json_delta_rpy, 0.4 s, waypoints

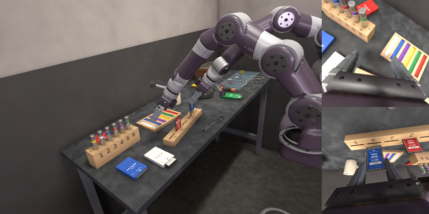R 556 58 137, 61 14 -78, -27 96 -3, 53. L 620 268 125, 53 27 -80, 45 -89 0, 94. Base. Camera 4 809 531, 67 -62 -41, -72 -69 -12

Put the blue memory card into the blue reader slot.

{"right": {"position": {"x": -46.0, "y": -5.8, "z": 6.2}, "rotation": {"roll": -22.9, "pitch": -1.9, "yaw": 26.6}, "grip": 0.46}, "left": {"position": {"x": -0.6, "y": -0.1, "z": 0.5}, "rotation": {"roll": 0.0, "pitch": -0.1, "yaw": 0.0}}, "base": {"forward": 0.0, "left": -0.2, "turn_left": 0.0}}
